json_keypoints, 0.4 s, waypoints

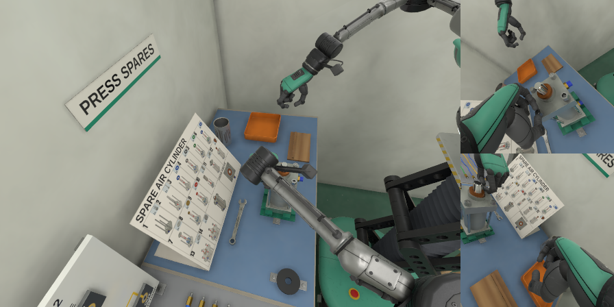R 481 -227 229, -1 1 -100, 90 43 0, 8, tips 17 30 106, 18 64 108, 6 44 74, -10 40 66, -21 39 60. L 515 72 183, 0 0 -100, -5 100 0, 2, tips 17 -34 106, 18 -58 108, 7 -44 64, -10 -41 57, -21 -40 52. Base. Camera 475 453 729, 25 -63 -74, -96 -26 -10
{"right": {"points": [481.8, -227.5, 349.0, 468.2, -232.6, 229.1, 493.8, -220.5, 229.0], "thumb": [17.1, 30.4, 106.3], "index": [17.6, 63.6, 107.7], "middle": [6.5, 43.8, 73.9], "ring": [-9.7, 40.5, 66.2], "little": [-21.5, 39.1, 59.5]}, "left": {"points": [515.1, 72.1, 303.5, 514.1, 83.5, 183.5, 515.1, 61.3, 183.4], "thumb": [17.0, -34.1, 105.9], "index": [18.2, -58.5, 107.9], "middle": [6.6, -44.1, 63.5], "ring": [-9.8, -40.9, 57.1], "little": [-21.3, -40.4, 52.0]}, "base": [0.0, 0.0, 0.000]}

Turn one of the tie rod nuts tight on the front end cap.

{"right": {"points": [481.4, -227.7, 349.5, 468.0, -232.6, 229.5, 493.3, -220.6, 229.4], "thumb": [17.3, 30.5, 106.3], "index": [17.5, 63.5, 107.5], "middle": [6.4, 43.1, 73.4], "ring": [-9.7, 40.4, 65.9], "little": [-21.1, 39.2, 59.0]}, "left": {"points": [514.0, 72.0, 303.3, 514.3, 84.3, 183.3, 513.7, 60.1, 183.2], "thumb": [17.0, -33.1, 105.9], "index": [18.2, -60.1, 108.0], "middle": [6.6, -44.7, 64.6], "ring": [-9.3, -41.3, 57.7], "little": [-21.0, -40.4, 52.0]}}
